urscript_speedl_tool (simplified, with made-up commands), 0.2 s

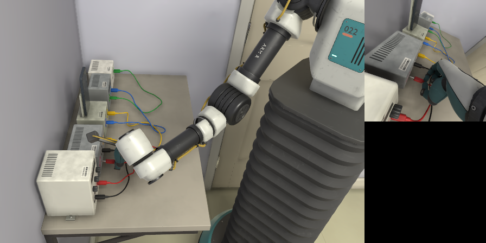R -132 750 662, -27 96 0, 2 1 100, 0, tips 17 37 107, 19 52 108, 7 45 64, -10 42 58, -22 41 52. Base. Camera 786, 6 65 76, 100 -9 0

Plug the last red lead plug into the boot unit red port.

speedl(in_tool([0.015, -0.002, 0.002, 0.00, -0.04, 0.03]), a=5)
rq_move(254)
set_thumb([0.000, 0.000, 0.000])
set_index([0.000, 0.000, 0.000])
set_middle([0.000, 0.000, 0.000])
set_ring([0.000, 0.000, 0.000])
set_little([0.000, 0.000, 0.000])
set_base([0.000, 0.000, 0.00])
